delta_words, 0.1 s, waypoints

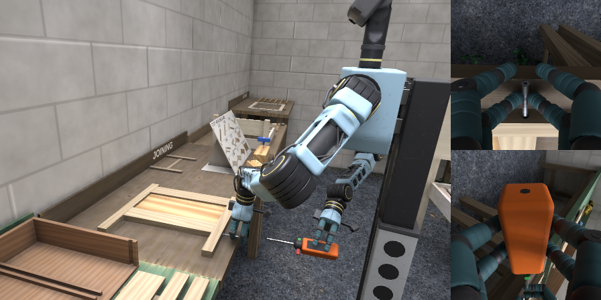R 324 568 790, -45 56 -70, -15 -82 -55, 34, tips 18 -25 130, 19 25 131, -19 26 131, -19 -25 131. L 70 579 855, -9 100 2, -27 0 -96, 19, tips 19 18 131, 19 -18 131, -19 -11 130, -19 10 129. Base. Camera 1376, 1 31 95, 100 -4 0

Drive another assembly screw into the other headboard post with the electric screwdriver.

R up 1 tipaway 0 close 14t500539481i500446452m500445452r500553456 L left 3 tipaway 0 open 1t500500500i500499499m500500499r500499499 B500501500
